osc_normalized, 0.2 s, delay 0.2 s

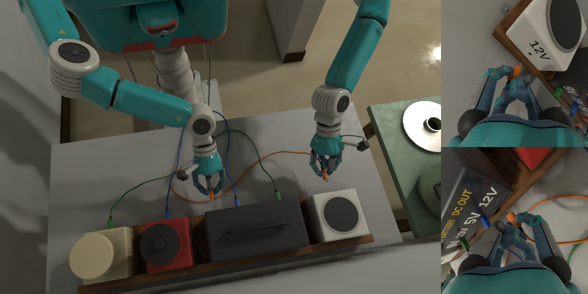R 598 80 72, 64 0 -77, -77 2 -64, 0, tips 0 16 97, 11 0 124, 0 -16 73, -10 0 124. L 598 405 72, 66 2 -75, 75 2 66, 0, tips 0 -16 97, 10 0 124, 0 16 73, -11 0 124. Base. Camera 744 79 840, -33 6 -94, 16 99 1

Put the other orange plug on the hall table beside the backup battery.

[0.020, 0.003, 0.000, 0.000, 0.004, -0.010, 1.00, 0.000, 0.000, 0.000, 0.000, 0.000, 0.000, 0.000, 0.000, 0.000, 0.000, 0.000, 0.000, 0.018, -0.010, -0.001, 0.000, 0.000, 0.000, 0.99, 0.000, 0.000, 0.000, 0.000, 0.000, 0.000, 0.000, 0.000, 0.000, 0.000, 0.000, 0.000, 0.000, 0.000, 0.000]
